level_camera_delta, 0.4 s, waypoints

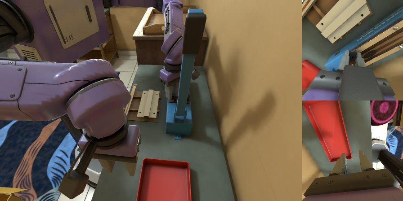R -80 339 159, 0 100 0, -99 0 13, 40. L 69 423 500, 0 100 0, 81 0 59, 23. Base. Camera 524, -3 67 74, 100 4 0

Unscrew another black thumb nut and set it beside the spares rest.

R500500500 L500500500500390500495 B500500500
